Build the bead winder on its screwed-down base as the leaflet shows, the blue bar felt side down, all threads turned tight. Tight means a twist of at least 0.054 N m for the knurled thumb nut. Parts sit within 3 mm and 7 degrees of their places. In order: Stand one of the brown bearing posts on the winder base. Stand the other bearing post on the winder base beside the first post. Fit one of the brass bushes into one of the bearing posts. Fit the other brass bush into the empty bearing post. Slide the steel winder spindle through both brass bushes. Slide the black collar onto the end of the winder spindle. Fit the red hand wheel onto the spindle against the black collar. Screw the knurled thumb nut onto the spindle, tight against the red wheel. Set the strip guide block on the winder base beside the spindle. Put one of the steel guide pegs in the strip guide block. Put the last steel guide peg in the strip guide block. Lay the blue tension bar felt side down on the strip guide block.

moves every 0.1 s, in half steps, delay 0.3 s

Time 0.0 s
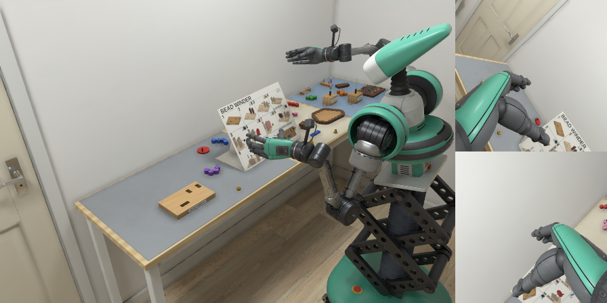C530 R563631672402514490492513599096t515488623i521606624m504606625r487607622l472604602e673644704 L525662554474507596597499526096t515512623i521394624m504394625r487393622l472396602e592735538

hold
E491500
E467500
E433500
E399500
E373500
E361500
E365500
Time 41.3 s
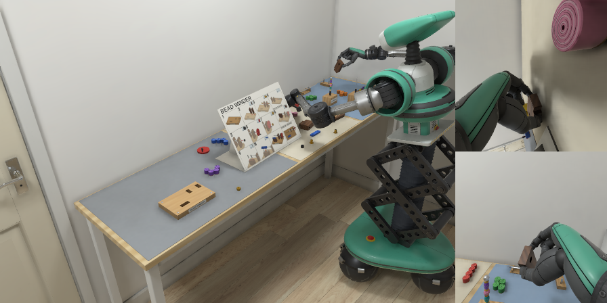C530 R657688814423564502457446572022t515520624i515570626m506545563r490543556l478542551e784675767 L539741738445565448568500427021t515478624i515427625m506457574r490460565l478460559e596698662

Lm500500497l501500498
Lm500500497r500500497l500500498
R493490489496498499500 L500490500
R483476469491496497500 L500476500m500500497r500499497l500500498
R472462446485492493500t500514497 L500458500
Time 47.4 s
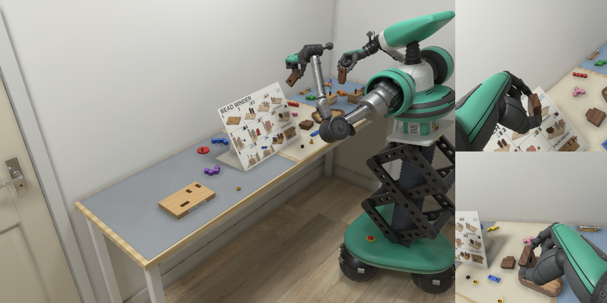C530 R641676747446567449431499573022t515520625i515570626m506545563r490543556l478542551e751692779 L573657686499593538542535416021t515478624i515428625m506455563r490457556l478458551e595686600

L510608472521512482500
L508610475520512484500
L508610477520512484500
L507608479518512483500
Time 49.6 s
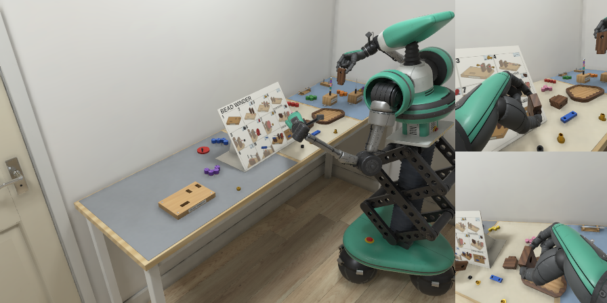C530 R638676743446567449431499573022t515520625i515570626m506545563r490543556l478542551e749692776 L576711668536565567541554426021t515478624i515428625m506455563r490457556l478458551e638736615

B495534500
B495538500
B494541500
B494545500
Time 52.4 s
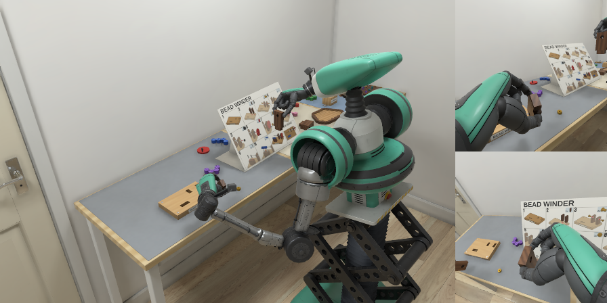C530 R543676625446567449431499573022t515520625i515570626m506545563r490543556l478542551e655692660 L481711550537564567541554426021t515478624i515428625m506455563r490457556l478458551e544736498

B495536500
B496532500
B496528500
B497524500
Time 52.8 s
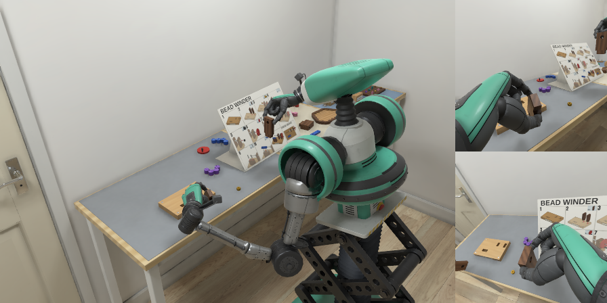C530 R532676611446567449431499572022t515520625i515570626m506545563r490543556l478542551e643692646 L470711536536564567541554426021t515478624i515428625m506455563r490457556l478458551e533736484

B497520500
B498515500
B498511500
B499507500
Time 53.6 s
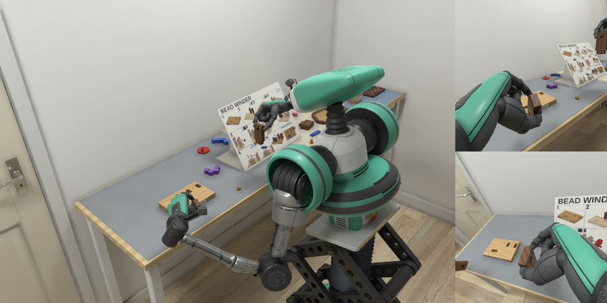C530 R523676599446567449431499573022t515520625i515570626m506545563r490543556l478542551e633692632 L460711524536564567541554426021t515478624i515428625m506455563r490457556l478458551e522736470

R446526498
R421538496
R410544497
R406546496
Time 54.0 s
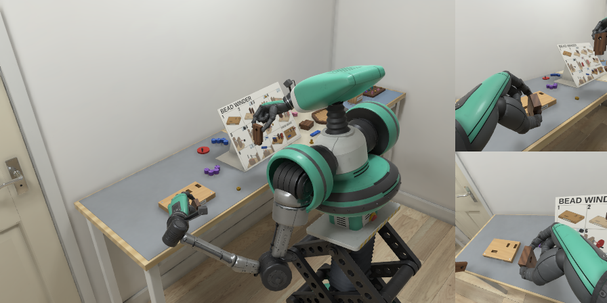C530 R520678600446567449431499572022t515520625i515570626m506545563r490543556l478542551e631693632 L461711524536564567541554426021t515478624i515428625m506455563r490457556l478458551e522736470

R408546496
R408548496499502502500
R406546498
R406546498
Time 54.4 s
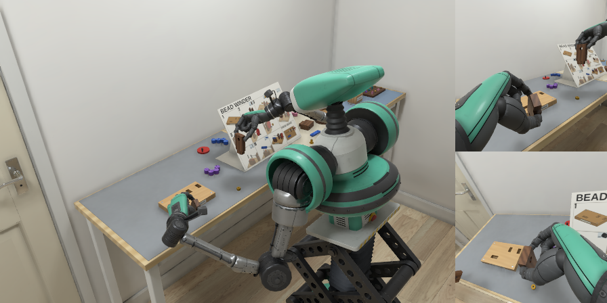C530 R501687599446567449431499572022t515520625i515570626m506545563r490543556l478542551e616698631 L460711524536564567541554426021t515478624i515428625m506455563r490457556l478458551e522736470

R406546498
R406548498e431514466
R406548498e430512464
R408548496
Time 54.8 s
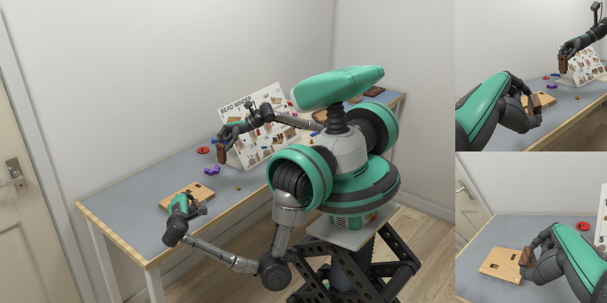C530 R482697599446567449431499572022t515520625i515570626m506545563r490543556l478542551e602702627 L460711524536564567541554426021t515478624i515428625m506455563r490457556l478458551e522736470

R417546497
R443544500
R475542500
R493526502
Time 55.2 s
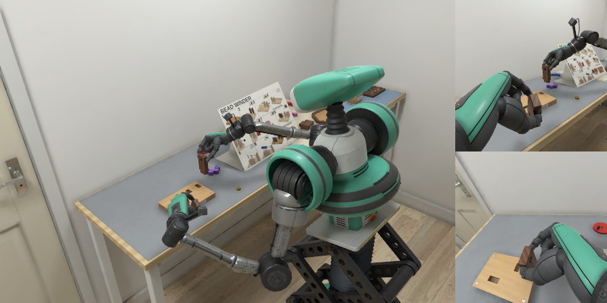C530 R463707598446567449431499572022t515520625i515570626m506545563r490543556l478542551e588704620 L460711524536564567541554426021t515478624i515428625m506455563r490457556l478458551e522736470

R500510500
hold
hold
R500510500499500497500
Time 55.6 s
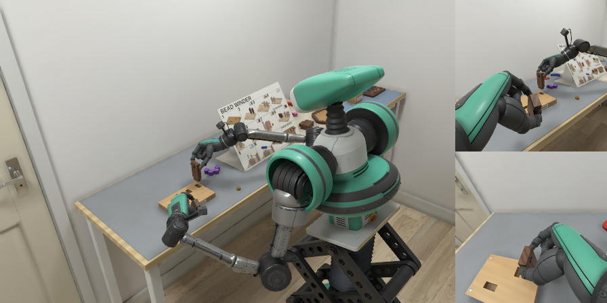C530 R457714598445567450431498573022t515520625i515570626m506545563r490543556l478542551e583705616 L460711524536564567541554426021t515478624i515428625m506455563r490457556l478458551e522736470

R499522497e502498501
R499526496499500497500e503494505
R499518496e502492507
R501512498
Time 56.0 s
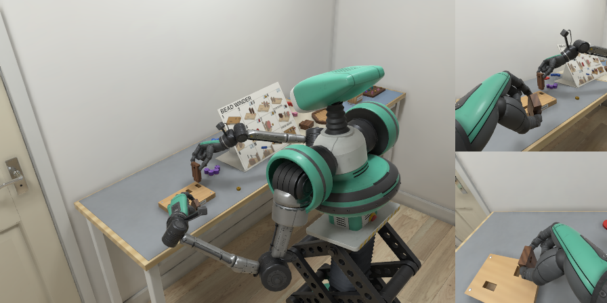C530 R457716598446567449431500573022t515520625i515570626m506545563r490543556l478542551e583705616 L460711524536564567541554426021t515478624i515428625m506455563r490457556l478458551e522736470

hold
hold
hold
R502500501
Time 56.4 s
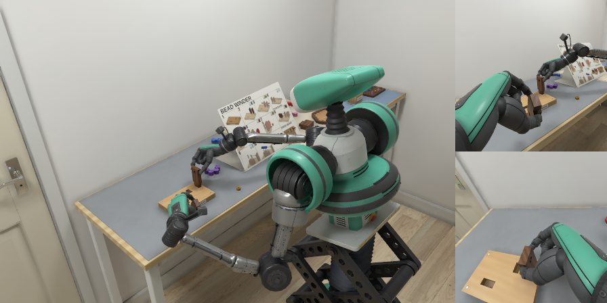C530 R457719597446567449431500573022t515520625i515570626m506545563r490543556l478542551e583704617 L460711524536564567541554426021t515478624i515428625m506455563r490457556l478458551e522736470

R502502501498498499500
hold
R499502502
hold
R500502500
hold
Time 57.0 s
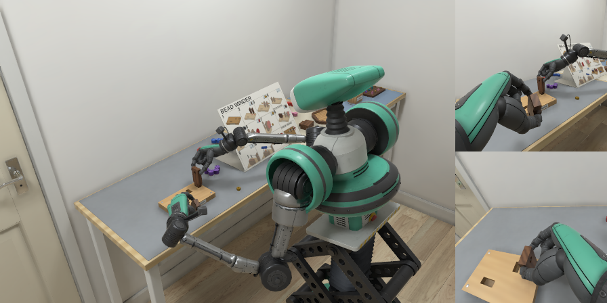C530 R457720597447567448431501572022t515520625i515570626m506545563r490543556l478542551e583704617 L460711524536564567541554426021t515478624i515428625m506455563r490457556l478458551e522736470

R502502501
R500502500
hold
R501500498
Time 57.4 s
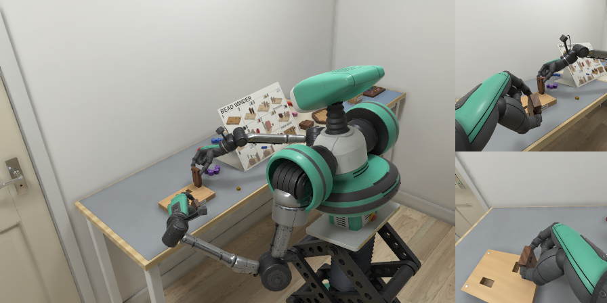C530 R457720597447567448431501572022t515520625i515570626m506545563r490543556l478542551e583704617 L460711524536564567541554426021t515478624i515428625m506455563r490457556l478458551e522736470

R503500499
hold
R501502503
R500502500
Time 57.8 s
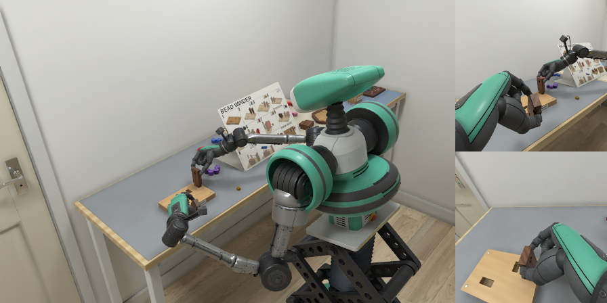C530 R457721597447567448431501572022t515520625i515570626m506545563r490543556l478542551e583704617 L460711524536564567541554426021t515478624i515428625m506455563r490457556l478458551e522736470

R500502500
hold
hold
R500506500
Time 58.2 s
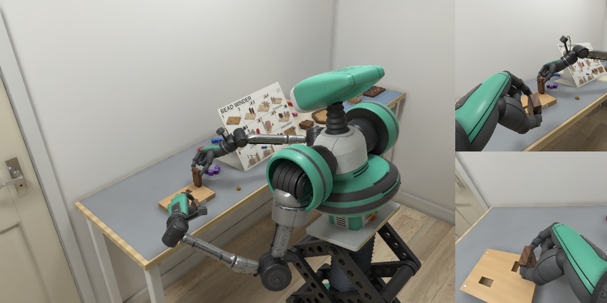C530 R457721598447567448431501572022t515520625i515570626m506545563r490543556l478542551e584705617 L460711524536564567541554426021t515478624i515428625m506455563r490457556l478458551e522736470

R500512500501500498500
R500516500 Lt500488498r500499500
R500514500
hold
hold
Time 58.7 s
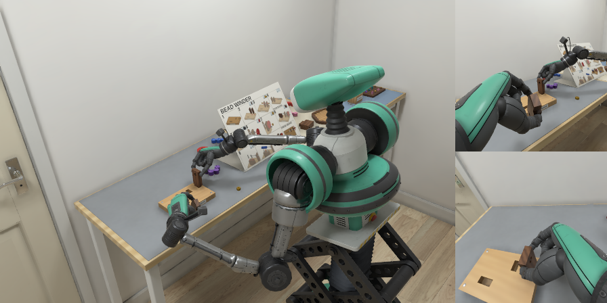C530 R457723598447568448431501572022t515520625i515570626m506545563r490543556l478542551e584705617 L460711524536564567541554426021t515478624i515428625m506455563r490457556l478458551e522736470

R502502501
hold
Rt500511498i501490498
Rt500504499i500496499
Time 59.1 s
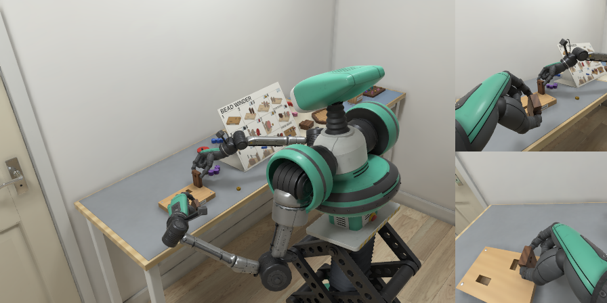C530 R457724598448568448431501572022t515520625i515570626m506545563r490543556l478542551e584705617 L461711524536564567541554426022t514478624i515428625m506455563r490457556l478458551e522736470

Rt500499500i500501500
Rt500499500i500501500
Rt500498500i500502500
Rt500498500i500502500
Rt500495500i500507500m500500502r500499501l500499501
Rt500492500i500509500m500499506r500497503l500500503
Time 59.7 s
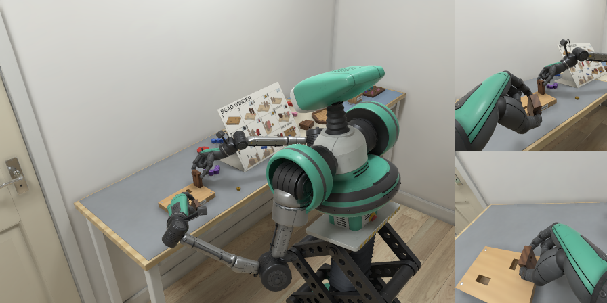C530 R458725598448568448431501572025t515519625i515572626m506545563r490543556l478542551e584706617 L460711524536564567541554426022t514478624i515428625m506455563r490457556l478458551e522736470

Rt500495500r500498506l501498505 Lt502487497
Rm500500506l500499503
Ri500501500m500500506r500500503l501498505
Rr500500502
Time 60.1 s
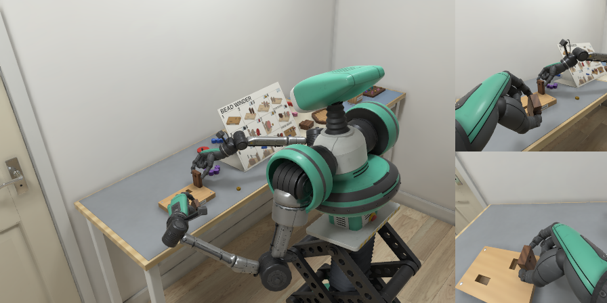C530 R458725598448568448431501572032t515514625i515578626m506544565r490541557l478541552e584706617 L460711524536564567541554426022t514478624i515428625m506455563r490457556l478458551e522736470

R502496501r500500502l501499503
R513482511m500500501r500500502l500500502
R524462523r500500502
R531434527m500500501r500500502
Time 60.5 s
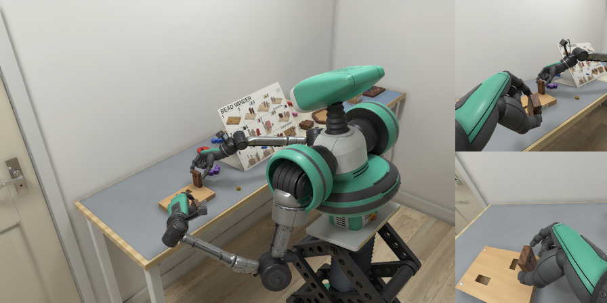C530 R458725598448568448431501572036t515512625i515582626m506544573r490540562l479539558e584706617 L460711524536564567541554426022t515478624i515428625m506455563r490457556l478458551e522736470

R536414525r500500502
R546404513502502501500
R559406501504502501500
R567410489506502502500
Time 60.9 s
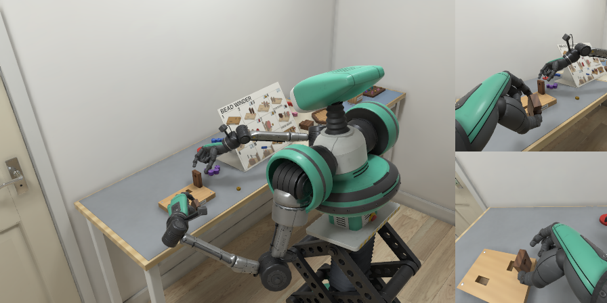C530 R461718601447568449431501572036t515512625i515582626m506544574r490540565l478539560e587703620 L460711524536564567541554426022t515478624i515428625m506455563r490457556l478458551e522736470

R571412484507502504500e537480523
R572414482507502504500e533480522
R571414484508502503500e531474521
R571416484506502502500
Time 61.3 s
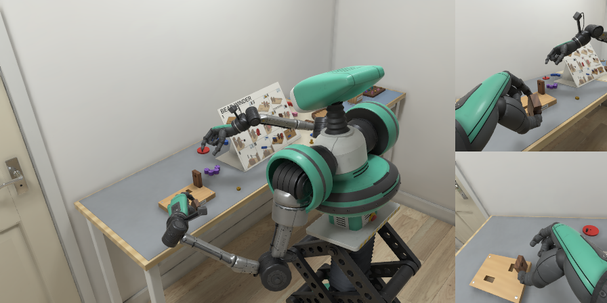C530 R473698602446568451432499574036t515512625i515582626m506544574r490540566l478539560e594697627 L460711524536564567541554426022t515478624i515428625m506455563r490457556l478458551e522736470

R571412484506502502500
R573416485506502502500
R572414486508502503500
R573416491507502504500
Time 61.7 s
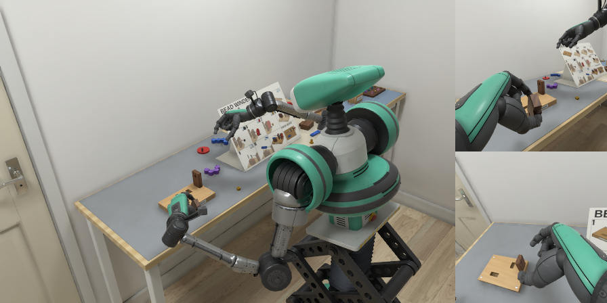C530 R487680599443569456434493575036t515512625i515582626m506544574r490540566l478539560e600692631 L460711524536564567541554426022t515478624i515428625m506455563r490457556l478458551e522736470

R575416498509502505500
R578420507509504505500
R579422516511504504500
R579424522511504504500
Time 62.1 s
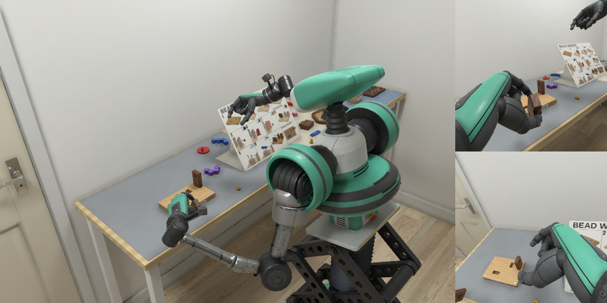C530 R502663597440570460436488576036t515512625i515582626m506544574r490540566l478539560e605683635 L460711524536564567541554426022t515478624i515428625m506455563r490457556l478458551e522736470

R578428531513506506500e546474507
R578436543515506507500
R576446557515506507500
R569458572515508507500
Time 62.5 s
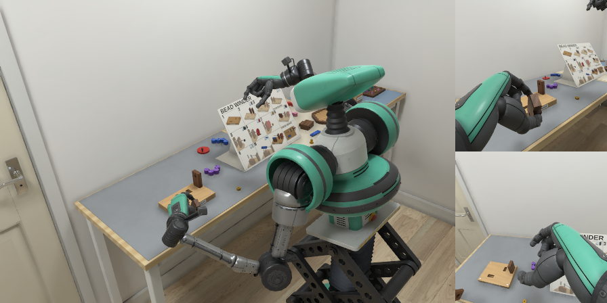C530 R518647600436570468439480577036t515512625i515582626m506544574r490540566l478539560e614675637 L460711524536564567541554426022t515478624i515428625m506455563r490457556l478458551e522736470

R560476584516508508500
R549492593516506510500
R536508599514506509500
R521526600513506506500
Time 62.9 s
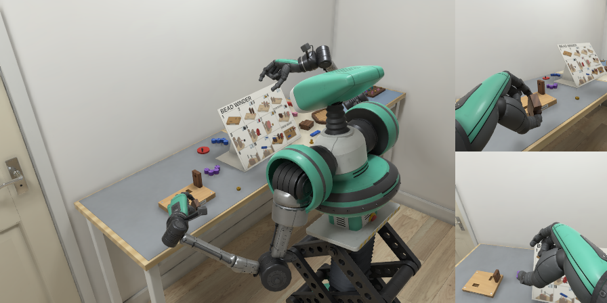C530 R533635611431569478444469577036t515512625i515582626m506544574r490540566l478539560e628673637 L460711524536564567541554426022t515478624i515428625m506455563r490457556l478458551e522736470

R507540597513506506500
R495552595511506506500e541536474
R490558592509506505500
R486560590507504504500
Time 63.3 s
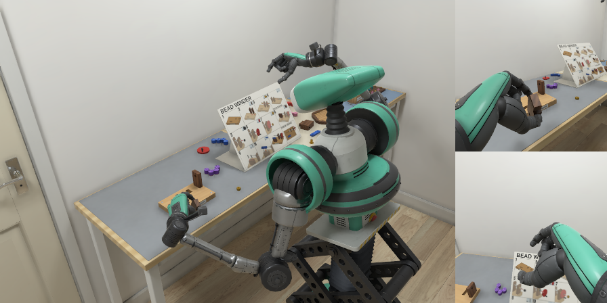C530 R541636632426567488450458575036t515512625i515582626m506544574r490540566l478539560e646678632 L461711524536564567541554426022t515478624i515428625m506455563r490457556l478458551e522736470

R486562590507504504500
R486560590509504505500
R486556584509506505500
R490544568
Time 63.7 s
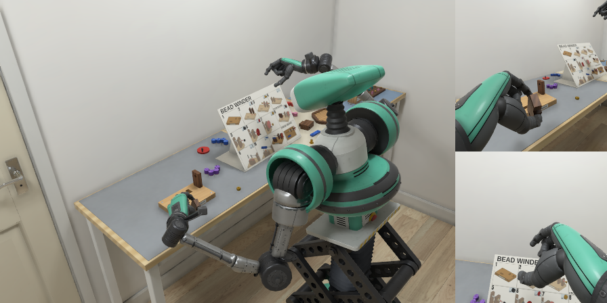C530 R539648651424564495454451574036t515512625i515582626m506544574r490540566l478539560e652685627 L460711524536564567541554426022t515478624i515428625m506455563r490457556l478458551e522736470

R493530546503502503500
R497514522504502501500
R498504506502502501500
hold
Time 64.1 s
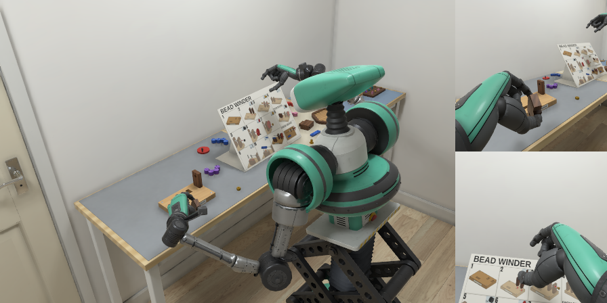C530 R537659669422562501457446572036t515512625i515582626m506544574r490540566l478539560e651691626 L460711524536564567541554426022t515478624i515428625m506455563r490457556l478458551e522736470

hold
hold
hold
hold
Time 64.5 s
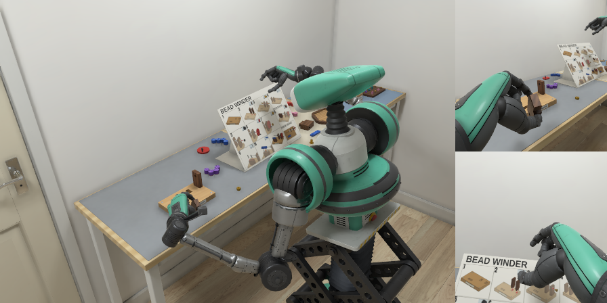C530 R536661672421562502458444572036t515512625i515582626m506544574r490540566l478539560e650692626 L460711524536564567541554426022t515478624i515428625m506455563r490457556l478458551e522736470

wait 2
R510524491 L490500505494508494500
R518552483501498498500e536516474 L478500514487516487500
R527574477e545528460 L470498519482524483500e422468480
R532582475e544538451 L468500521480526483500e416454467
R535588472499498497500e541546442 L467500523480526483500e415446471
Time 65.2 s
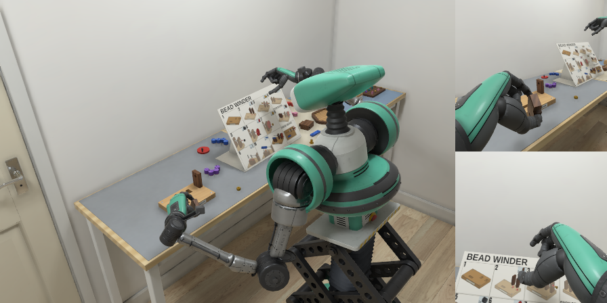C530 R538664670421562502458445572036t515512625i515582626m506544574r490540566l478539560e652693625 L459711525541565564539551423022t515478624i515428625m506455563r490457556l478458551e520736470

R535590472 L467502523479526482500e418442481
R532590473499498497500 L466502525475524485500e418434487
R532590473501498498500 L466504525472522488500e419426490
R532588473501498498500 L466504525468518494500e427424498
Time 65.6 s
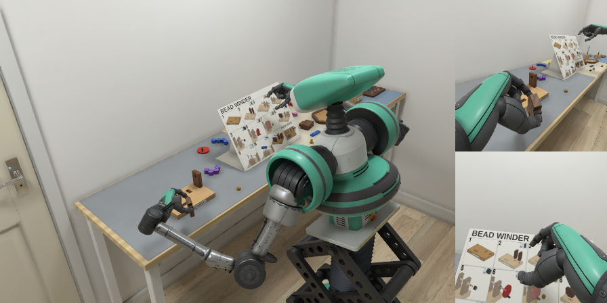C530 R544681665422563501456445571036t515512625i515582626m506544574r490540566l478539560e661700615 L453711529560566546529535411022t515478624i515428625m506455563r490457556l478458551e503727465

R532582475501498498500 L467504523465514497500e434430514
R524566479499498497500 L470506521463512502500e444436523
R517548487499498497500 L471508522462510506500e451442528
R509524492 L471508522463508511500e459448533
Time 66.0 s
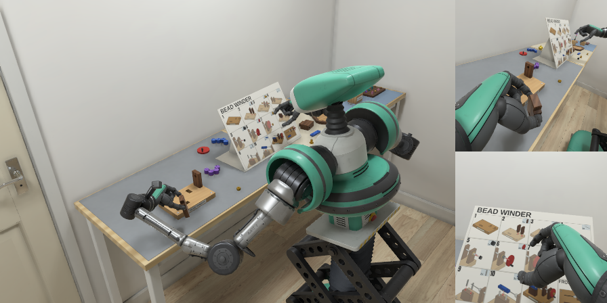C530 R551700659423564500455445571036t515512625i515582626m506544574r490540566l478539560e667709601 L447712533570568521516514402022t515478624i515428625m506455563r490457556l478458551e486712463

L474508521465506511500e466456537
L477508519464504513500e473458537
L477510519463502515500e478466539
L477510519466498520500e481472538
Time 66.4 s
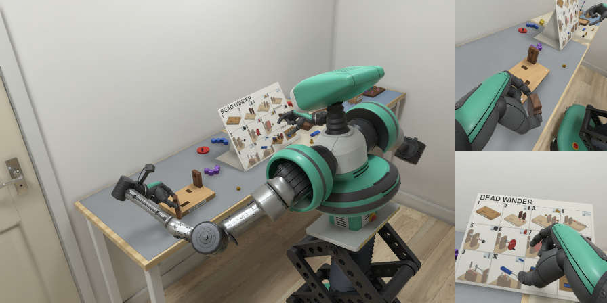C530 R554708657423564500454446571036t515512625i515582626m506544574r490540566l478539560e670711594 L441714537568573497509488401021t515478624i515428625m506455563r490457556l478458551e476700469

L478510520468496521500e485474533
L479508518469494523500e489474521
L480510516469494523500e490478524
L482512515470492526500
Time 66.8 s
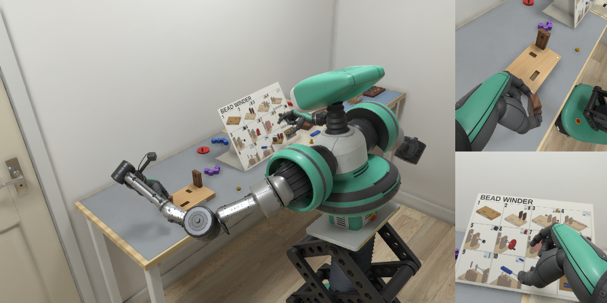C530 R554708657424564499454446571036t515512625i515582626m506544574r490540566l478539560e670711594 L436716540560577478512464407021t515478624i515428625m506455563r490457556l478458551e471693478

L482510515474490527500
L482510515476490528500
L482510515475490530500
L484512516475488530500
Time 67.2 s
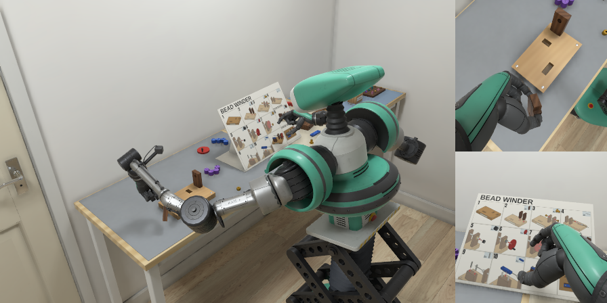C530 R554708657424564499454446571036t515512625i515582626m506544574r490540566l478539560e670711594 L431719543549579464524448418021t515478624i515428625m506455563r490457556l478458551e468688483

L484512516477488530500
L482512515479488531500
L485512514479486531500
L485514514482486530500
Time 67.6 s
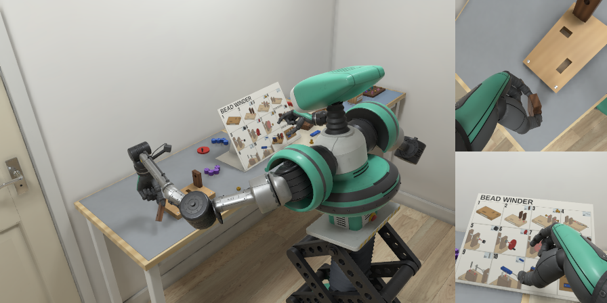C530 R554708657424564499454446571036t515512625i515582626m506544574r490540566l478539560e670711594 L427722546536581453541441431021t515478624i515428625m506455563r490457556l478458551e468687487

L485514514483486532500
L485516514483486532500
L485516512485486533500
L485514512487486533500
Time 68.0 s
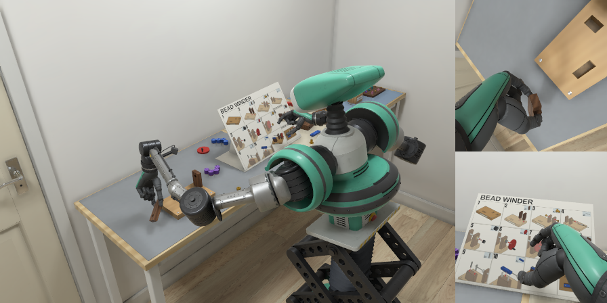C530 R554708657424564499454446571036t515512625i515582626m506544574r490540566l478539560e670711594 L423725549524580445560443444021t515478624i515428625m506455563r490457556l478458551e468687491

L487514513487486533500
L485516512487486533500
L485516512488486536500
L485516512488486536500
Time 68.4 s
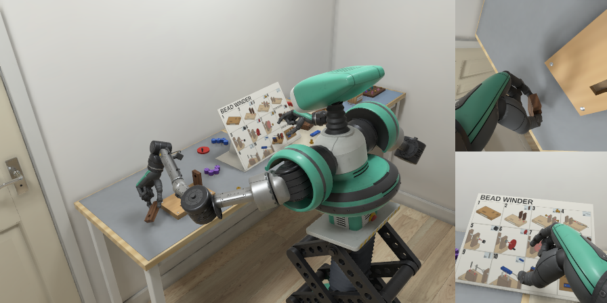C530 R554708657424564499454446571036t515512625i515582626m506544574r490540566l478539560e670711594 L419728551512578438578454457021t515478624i515428625m506455563r490457556l478458551e468688495

L488516511488486534500
L486516510488486534500
L485516512488486534500
L485516512488486534500e512504540
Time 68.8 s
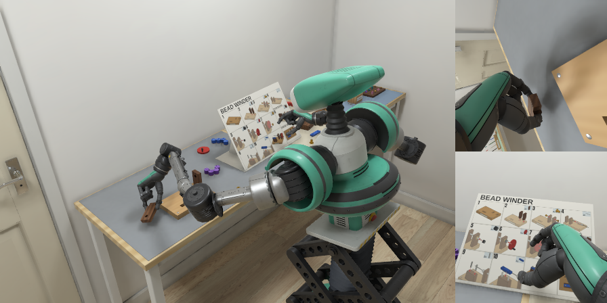C530 R554708657424564499454446571036t515512625i515582626m506544574r490540566l478539560e670711594 L416731553500573432591471470021t515478624i515428625m506455563r490457556l478458551e470690500

L487518513489488532500e514504541
L491526508492492525500
L495534503496494513500
L498526499
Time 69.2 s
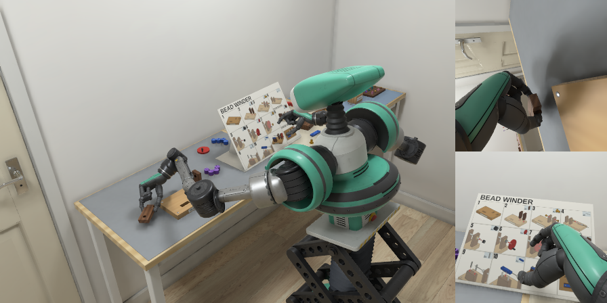C530 R554708657424564499454446571036t515512625i515582626m506544574r490540566l478539560e670711594 L412735555491566426598492481021t515478624i515428625m506455563r490457556l478458551e472692507

hold
hold
hold
L500504500498502499500
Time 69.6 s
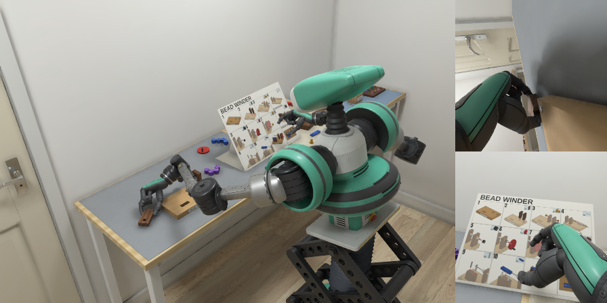C530 R554708657424564499454446571036t515512625i515582626m506544574r490540566l478539560e670711594 L411740556489563423599500485021t515478624i515428625m506455563r490457556l478458551e474694513

L498508499496504501500
L499510497496504501500
L501508498496504499500
L501506498
hold
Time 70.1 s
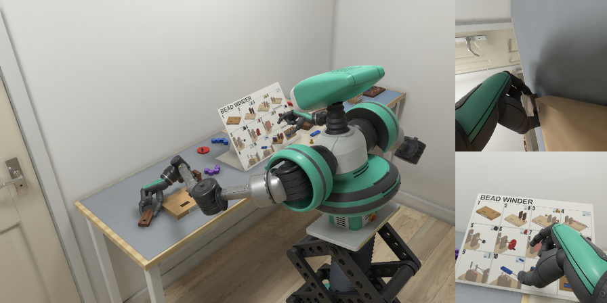C530 R554708657423564499454446571036t515512625i515582626m506544574r490540566l478539560e670711594 L411741556488562423599500484021t515478624i515428625m506455563r490457556l478458551e475694513

hold
Lt501491498i501510498
Lt500497500i500503500
Lt500501500i500499500
